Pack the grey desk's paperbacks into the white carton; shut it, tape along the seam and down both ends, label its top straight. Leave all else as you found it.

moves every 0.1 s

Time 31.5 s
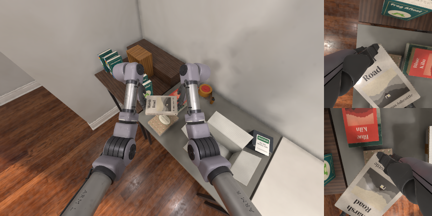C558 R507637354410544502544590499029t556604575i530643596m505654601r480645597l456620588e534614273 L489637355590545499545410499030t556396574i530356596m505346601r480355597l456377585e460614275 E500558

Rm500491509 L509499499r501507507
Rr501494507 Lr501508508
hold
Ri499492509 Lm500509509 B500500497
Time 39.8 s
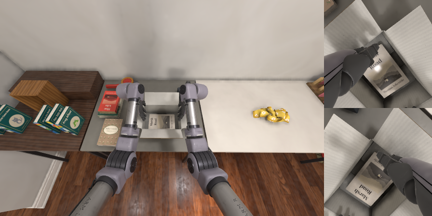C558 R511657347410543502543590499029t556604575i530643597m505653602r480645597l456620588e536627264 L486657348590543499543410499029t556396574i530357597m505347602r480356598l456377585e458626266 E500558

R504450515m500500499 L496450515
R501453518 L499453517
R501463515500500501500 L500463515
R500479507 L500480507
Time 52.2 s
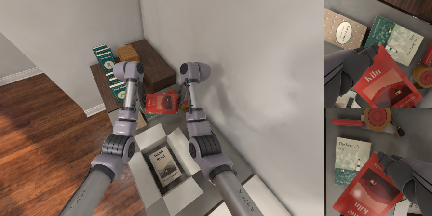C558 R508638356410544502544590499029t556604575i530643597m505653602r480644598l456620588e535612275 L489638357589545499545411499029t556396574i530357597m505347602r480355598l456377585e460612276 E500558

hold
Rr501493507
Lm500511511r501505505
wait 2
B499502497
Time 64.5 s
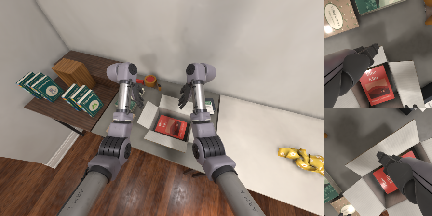C558 R512637355408540501540592500028t556604575i530643597m505651605r480645597l456620588e539615274 L484637355591541499541409499029t556396574i530357597m505347601r480356597l456377585e455615275 E500558

B524448580
B525446583
B526444587
B527443588
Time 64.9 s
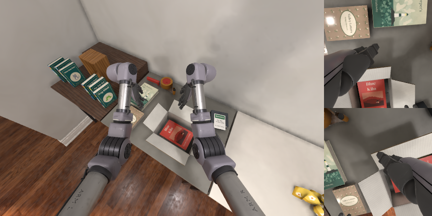C558 R512637355408540501540592500028t556604575i530643597m505651605r480645597l456620588e539615274 L484637355591541499541409498029t556396574i530357597m505347601r480356597l456377585e455615275 E500558

B527443588
B527442590
R500500501500500500500 B527441591
R500500500 B528441591
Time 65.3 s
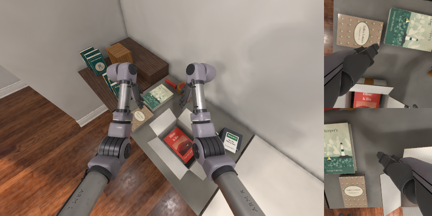C558 R512637355408540501540592500028t556604575i530643597m505651605r480645597l456620588e539614274 L484637355591541499541409498029t556396574i530357597m505347601r480356597l456377585e455615275 E500558

B527443589
B526445585
B525445585
B524448581
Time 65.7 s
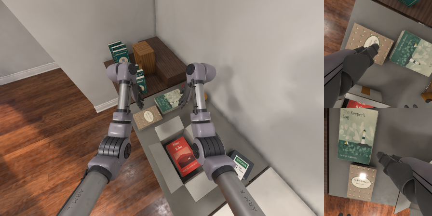C558 R512637355408540501540592500028t556604575i530643597m505651605r480645597l456620588e539614274 L484637356591541499541409498029t556396574i530357597m505347601r480356597l456377585e455615275 E500558

B524449579
B522451575
B520455568
B518458563
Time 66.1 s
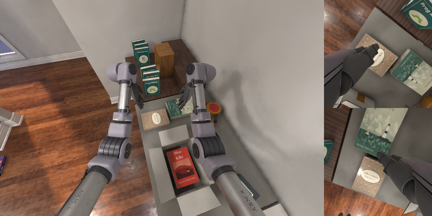C558 R512637355408540501540592500028t556604575i530643597m505651605r480645597l456620588e539614274 L484637356591541499541409498029t556396574i530357597m505347601r480356597l456377585e455615275 E500558

B517461559
B515465554
B513469548
B511473541
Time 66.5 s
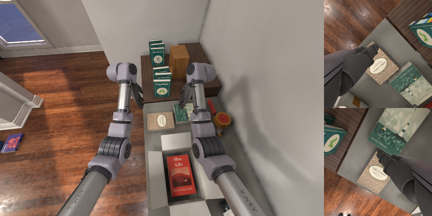C558 R512637355408540501540592500028t556604575i530643597m505651605r480645597l456620588e539614275 L484637356591541499541409498029t556396574i530357597m505347601r480356597l456377585e455615275 E500558

B509478533
B507483526
B505487520
B503492512
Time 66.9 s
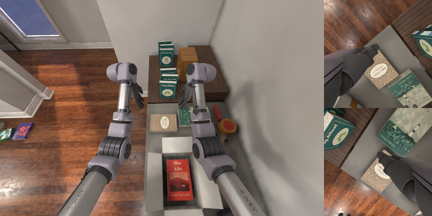C558 R512637355408540501540592500028t556604575i530643597m505651605r480645597l456620588e539615274 L484637356591541499541409498029t556396574i530357597m505347601r480356597l456377585e455615275 E500558

hold
hold
R500502499 L500502499
R502514498 L501514498
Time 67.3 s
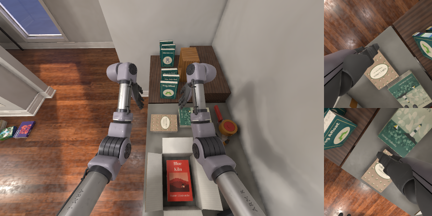C558 R512637355408540501540592500028t556604575i530643597m505651605r480645597l456620588e539615274 L484637355591541499541409498029t556396574i530357597m505347601r480356597l456377585e456615275 E500558

R504529495 L503529496500500499500
R505543491500501501500 L504542492
R505548488 L505548489499500498500
R507552487500501501500 L505552487
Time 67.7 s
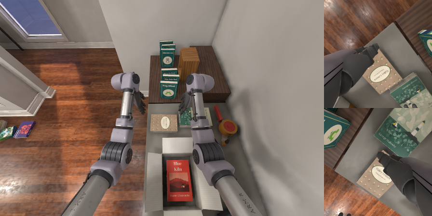C558 R514652352408539502539592500028t556604575i530643597m505651605r480645597l456620588e540622269 L485652353592540498540408499029t556396574i530357597m505347601r480356597l456377585e456621271 E500558

R507551486 L505551486
R507544486 L504544487500500500500
R505535488499501500500 L503535489
R503520493 L501521494500500500500
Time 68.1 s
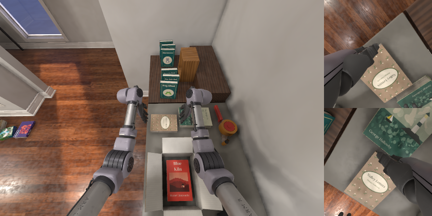C558 R516669347408538502538592500028t556604575i530643597m505651605r480645597l456620588e542630263 L487669348592539498539408499029t556396574i530357597m505347601r480356597l456377585e456628265 E500558

hold
R500500501
hold
R500501500 L500501499
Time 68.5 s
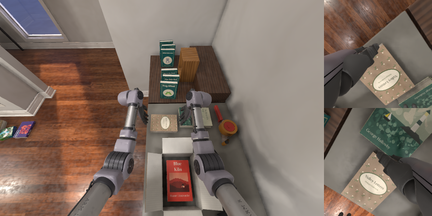C558 R516672346408538502538592499028t556604575i530643597m505651605r480645597l456620588e542631262 L487672347592539498539408499029t556396574i530357597m505347601r480356597l456377585e456629265 E500558

R499508500 L501508499
R498516500 L502517500
R497524500 L502524500
R497526500 L503526500
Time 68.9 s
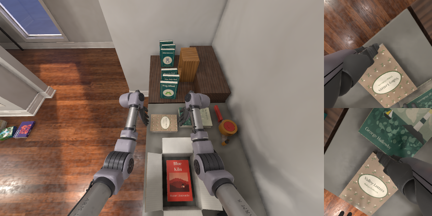C558 R516678346408538502538592499028t556604575i530643597m505651605r480645597l456620588e542631262 L488678347592539498539408499029t556396574i530357597m505347601r480356597l456377585e456629265 E500558

R496524500 L504524501
R495521500 L506520501500500500500
R493513500m500501498 L509512500
R492507499m500501498 L511505499
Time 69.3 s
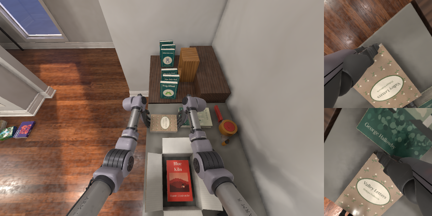C558 R514686346408539502539592499028t556604575i530642598m505652604r480643599l456620588e541629263 L490686347592538497538408499029t556396574i530357597m505347601r480356597l456377585e457627266 E500558

R492502499i500501499m500501497r500503497 L512501499m500501502
R491500499 L513500499m500501502r500500501
R492500499m500500498 L511500499m500501502
Ri500499501m500496503 Lm500504505
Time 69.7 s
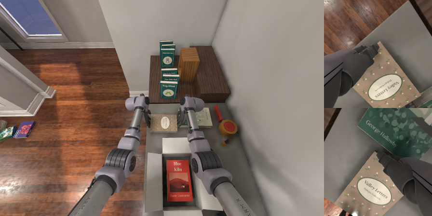C558 R512686346409541502541591499031t556604575i531645595m505655600r480647595l456620588e540629264 L492686347591541498541409499033t556396574i531354593m505343598r480352594l456377585e459626266 E500558

Ri500498502m500496503
Ri500497503m500498500 Lm500506507
R494499499 L506499498i499504505m500505506r500503504
R494493499 L506493498m500506507r500504504
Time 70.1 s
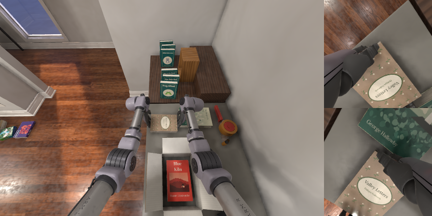C558 R512686346409541502541591499032t556604575i531646593m505656598r480648594l456621588e540629264 L492686347591542498541409499032t556396574i531354594m505344598r480352594l456377585e459626266 E500558

R495485499m500499499 L507485499i499505506m500506508r500504504
R495473501m500498501r500497503 L508473501m500507508r500504504
R494464504i499494507m500497503 L508465504i499506507m500508508r501506507
R493457506i499493508r501495506 L507457506i499506507m500508508r501505506
